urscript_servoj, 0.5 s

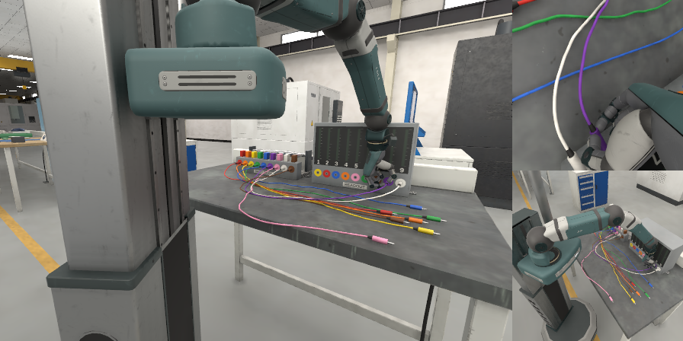R joints -45 75 62 30 -119, 553 443 44, 70 -4 -71, -67 32 -67, 1, tips 18 35 106, 19 57 108, 6 44 64. Torso joints 820. Base. Camera 129 -393 260, -5 98 -20, 100 5 0
servoj([-0.7872, 1.3093, 1.0793, 0.5311, -2.0821])
rq_move(253)
set_thumb([0.018, 0.035, 0.106])
set_index([0.019, 0.057, 0.108])
set_middle([0.006, 0.044, 0.064])
set_torso([0.820])
set_base([0.000, 0.000, 0.0000])

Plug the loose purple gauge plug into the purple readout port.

servoj([-0.7885, 1.3250, 1.0426, 0.5527, -2.0805])
rq_move(255)
set_thumb([0.020, 0.056, 0.093])
set_index([0.023, 0.038, 0.095])
set_middle([0.006, 0.045, 0.063])
set_base([0.000, 0.000, 0.0004])
